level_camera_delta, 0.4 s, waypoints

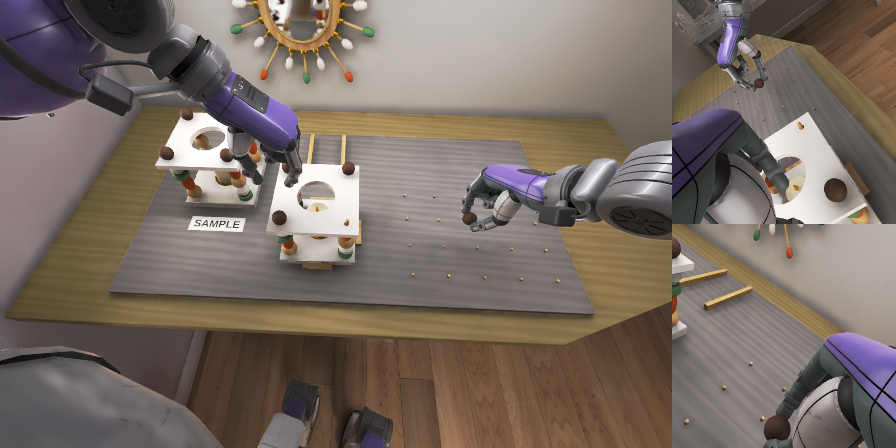R 233 386 248, -17 99 -3, -18 0 98, 9, tips 15 29 124, 16 63 125, 7 44 67, -10 41 60. L -93 299 257, -10 99 -2, -99 -10 2, 16, tips 15 -26 124, 15 -71 126, 6 -44 68, -10 -40 64. Base. Head 20 59. Camera 494, 0 86 51, 100 0 0

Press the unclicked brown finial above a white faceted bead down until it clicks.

R412464488500500500491t502508498i500492498m500500497r500501498 L482491532495467493508t500506500i500496500m500500506r500500502 B500500500 E500499
